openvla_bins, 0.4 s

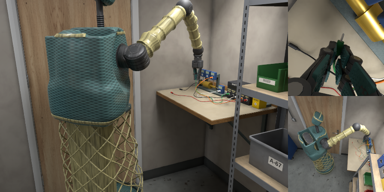R 449 -155 2140, 2 96 27, 80 15 -59, 10. Base. Camera 564, -2 -96 -28

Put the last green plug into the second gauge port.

136 114 113 129 218 152 0 128 128 128
